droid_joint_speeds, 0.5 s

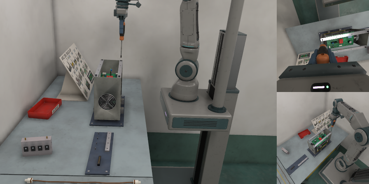R joints 19 1 -9 97 0 83 158, 410 -182 423, 0 1 -100, 11 99 1, 31. Torso joints 505. Base. Camera 388 1250 639, -6 -92 -38, -100 4 6

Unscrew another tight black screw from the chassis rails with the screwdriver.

[0.00, 0.00, 0.00, 0.05, 0.00, -0.05, 0.01, 0.80, 0.000, 0.000, 0.000, 0.000]
